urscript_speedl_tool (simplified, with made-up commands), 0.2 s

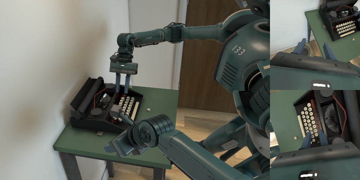R -72 544 771, -12 90 -43, -97 -1 25, 27. L -69 500 443, -51 71 48, 70 1 72, 60. Base. Camera 1444, -2 58 82, 100 3 0

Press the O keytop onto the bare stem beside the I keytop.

right: speedl(in_tool([-0.174, 0.011, -0.079, -0.10, 0.56, 0.15]), a=5)
right: rq_move(192)
left: speedl(in_tool([0.000, 0.000, 0.000, 0.00, 0.00, 0.00]), a=5)
left: rq_move(116)
set_base([0.000, 0.000, 0.00])
